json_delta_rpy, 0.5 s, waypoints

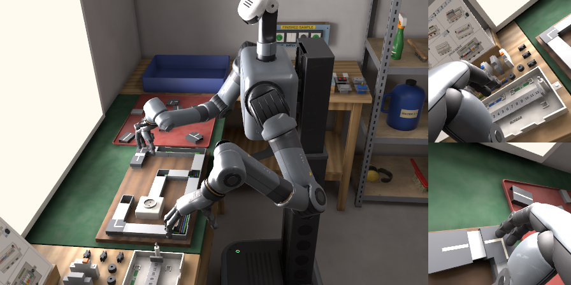R 517 -129 868, -9 11 -99, 62 -77 -14, 74, tips 17 2 124, 28 92 125, 6 92 125, -13 41 66. L 297 505 1024, 0 0 -100, -100 0 0, 96, tips 17 13 122, 29 -106 123, 6 -107 125, -18 -107 121. Base. Camera 216 1361 1839, 1 -84 -54, -100 1 -4

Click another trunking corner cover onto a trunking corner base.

{"right": {"position": {"x": 0.9, "y": 0.7, "z": -21.3}, "rotation": {"roll": 0.0, "pitch": -0.1, "yaw": 0.0}, "thumb": {"thumb_x": -0.1, "thumb_y": 0.1, "thumb_z": 0.0}, "index": {"index_x": 0.2, "index_y": 0.3, "index_z": 0.1}, "middle": {"middle_x": 0.0, "middle_y": 0.8, "middle_z": 0.0}, "ring": {"ring_x": -0.2, "ring_y": 0.0, "ring_z": 0.1}}, "left": {"position": {"x": -0.1, "y": -0.4, "z": 0.2}}, "base": {"forward": -0.1, "left": 0.0, "turn_left": 0.0}}
